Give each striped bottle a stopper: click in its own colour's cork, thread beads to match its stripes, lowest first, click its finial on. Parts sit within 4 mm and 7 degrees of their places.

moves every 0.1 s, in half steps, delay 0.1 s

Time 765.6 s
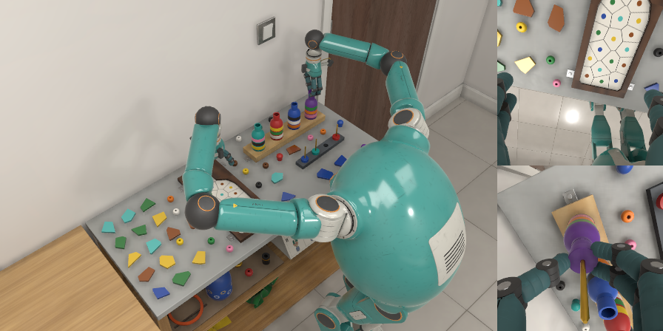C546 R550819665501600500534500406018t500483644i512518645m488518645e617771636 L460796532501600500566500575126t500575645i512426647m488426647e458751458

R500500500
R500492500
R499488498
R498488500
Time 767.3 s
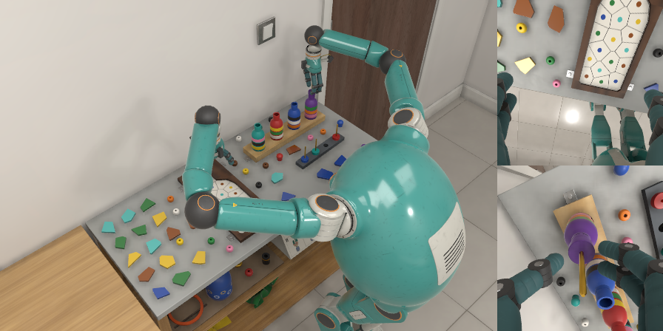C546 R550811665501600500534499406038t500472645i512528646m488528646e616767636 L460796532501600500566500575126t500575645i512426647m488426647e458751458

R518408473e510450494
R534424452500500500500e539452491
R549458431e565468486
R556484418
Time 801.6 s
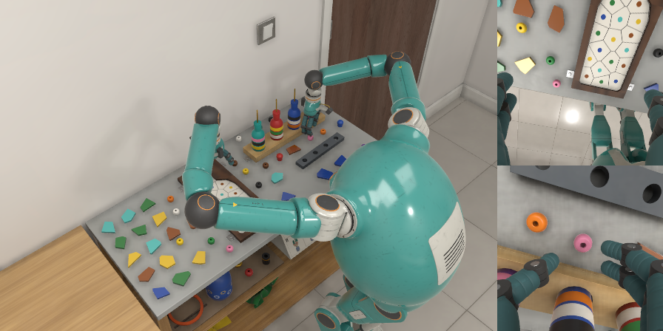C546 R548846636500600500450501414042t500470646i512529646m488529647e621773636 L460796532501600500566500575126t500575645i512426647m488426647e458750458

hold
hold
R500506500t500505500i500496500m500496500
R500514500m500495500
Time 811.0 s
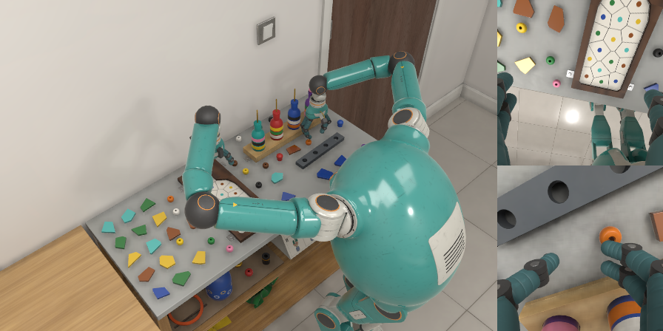C546 R552849635500600500406500466042t500470646i512529646m488529647e624771635 L460796532501600500566500575126t500575645i512426647m488426647e458750458

R494494492500494500500
R485488484500488500500
R477484476500480500500
R471484473500476500500
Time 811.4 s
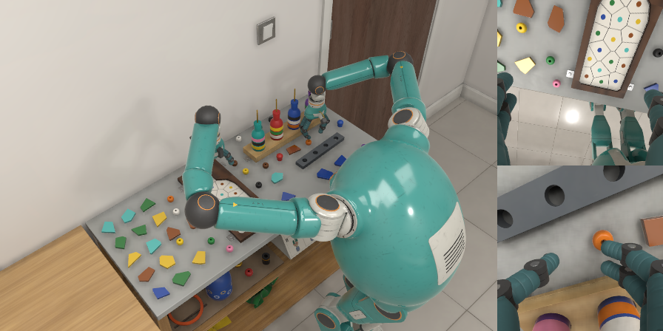C546 R550847632500600500408500460042t500470646i512529646m488529647e623771635 L460796532501600500566500575126t500575645i512426647m488426647e458750458

R478502479500482500500
R490520489500492500500
R499520498
hold
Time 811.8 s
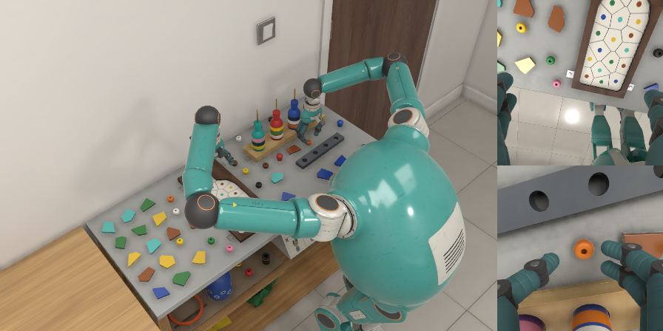C546 R546848629500600500413500450042t500470646i512529646m488529647e619773636 L460796532501600500566500575126t500575645i512426647m488426647e458750458

hold
hold
R498506500t500505500i500496500m500495500
R498514500
R498520501498500500500t500505500i500496500m500495500
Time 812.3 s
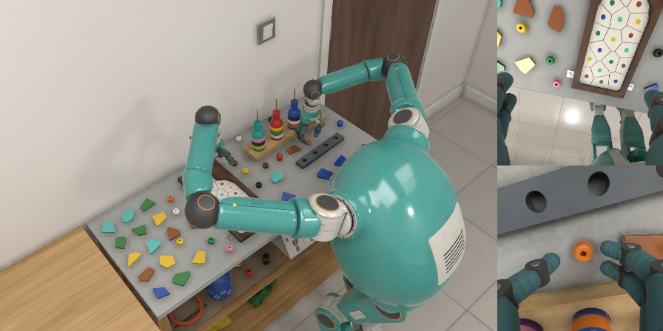C546 R546850628500600500413500450035t500473646i512526646m488526647e618774636 L460796532501600500566500575126t500575645i512426647m488426647e458750458

R500520502t500505500i500496500m500495500
R500520500t500505500i500496500m500495500
R500516500t500505500i500496500m500495500
R498508500t500505500i500496500m500495500
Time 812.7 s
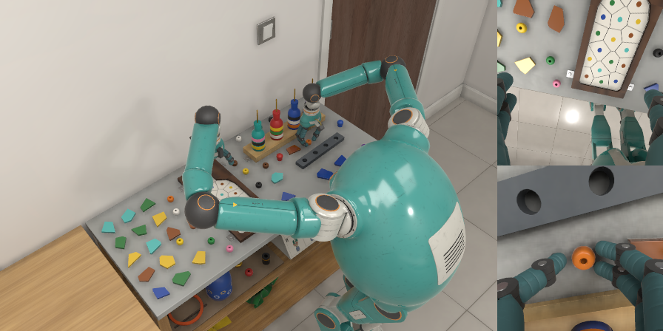C546 R546854629500600499413500450026t500478646i512522646m488521647e618776636 L460796532501600500566500575126t500575645i512426647m488426647e458750458

Rt500505500i500496500m500495500
R500500500t500505500i500496500m500495500
Rt500505500i500496500m500495500
Rt500500499i500496501m500500499
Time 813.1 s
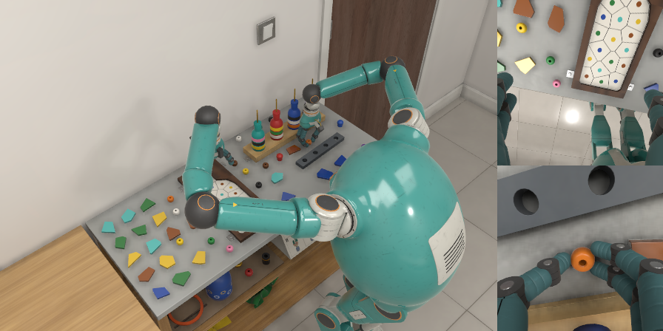C546 R546854629500600499413500450017t500483646i512518646m488517647e618776636 L460796532501600500566500575126t500575645i512426647m488426647e458750458

Rt500500499i500496500m500500499
R500498500t500506498i500498499m500495498
R500492500t500512497i500496498m500491498
R500474500i500495498
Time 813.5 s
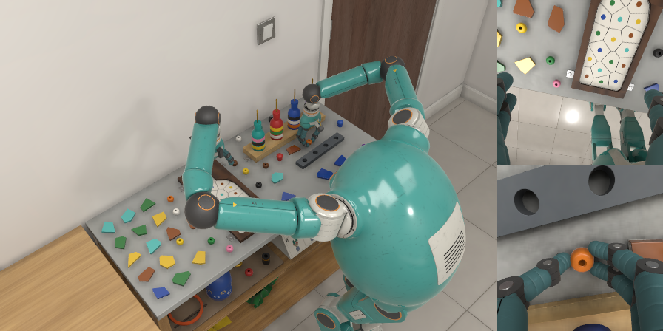C546 R546854629500600499413500450016t500483645i512516647m488516646e618776636 L460796532501600500566500575126t500575645i512426647m488426647e458750458

R500452500t500510496
R500428500i500494497m500490496
R501410502i500493497e509458498
R502402509500502500500m500491497e511454496
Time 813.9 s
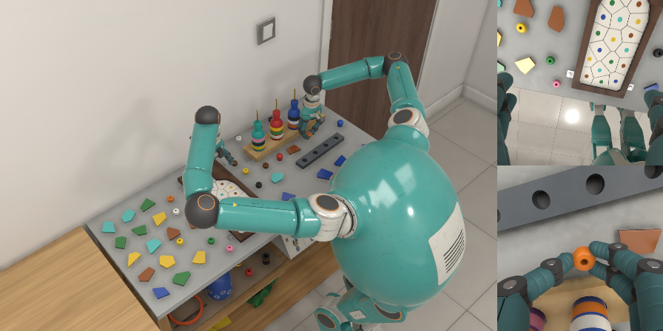C546 R546839629500600500413500450012t500486645i512516646m488515646e620769636 L460796532501600500566500575126t500575645i512426647m488426647e458751458

R504400517500504500500e512456494
R504402528500506500500m500493498
R504408536498510500500
R507416549498514500500t500509497m500492497
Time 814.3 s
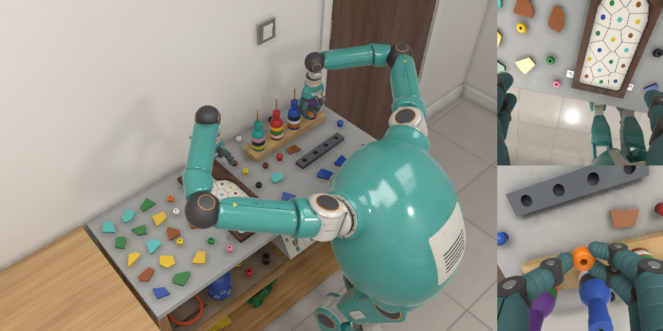C546 R547820634500600500411500454012t500486645i512516646m488515647e621762635 L460796532501600500566500575126t500575645i512426647m488426647e458750458

R509418560500516500500
R509428568500518498500
R511438575500522498500
R510446580500524500500t500511495i500492497m500491496
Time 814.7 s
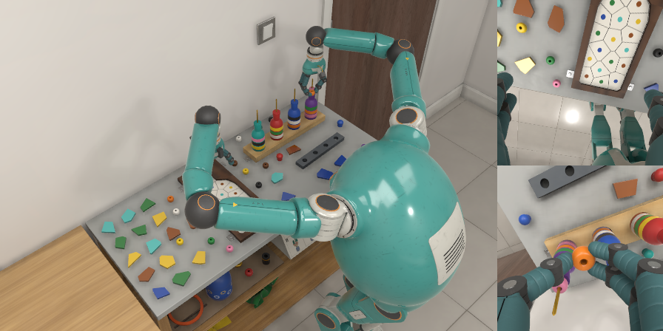C546 R548803647500600499406500466012t500486645i512516646m488515647e621758634 L460796532501600500566500575126t500575645i512426647m488426647e458750458

R510454580502522500500i500491497m500490496
R509470566502518500500
R508482545500514500500
R503492523
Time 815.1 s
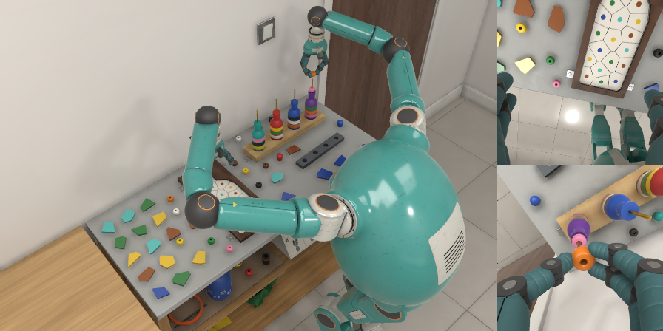C546 R551794663499600499402499481012t500486645i512516646m488514646e617756634 L460796532501600500566500575126t500575645i512426647m488426647e458750458

R501498506
R500500500502500499500
hold
hold
